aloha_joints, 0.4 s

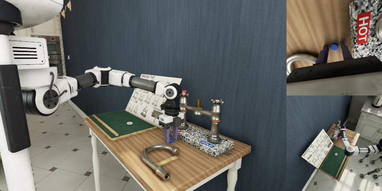R joints -18 97 99 103 85 80 28, 663 -272 13, 0 1 -100, 92 -38 0, 37. Torso joints 536. Base. Camera -14 -577 372, 81 55 -20, 56 -83 -1
[-0.310, 1.699, 1.725, 1.794, 1.478, 1.400, 0.496, 0.33, 0.536, 0.000, 0.000, 0.000]

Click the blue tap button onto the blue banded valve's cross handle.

[-0.311, 1.699, 1.725, 1.794, 1.479, 1.400, 0.496, 0.00, 0.536, 0.000, 0.000, 0.000]
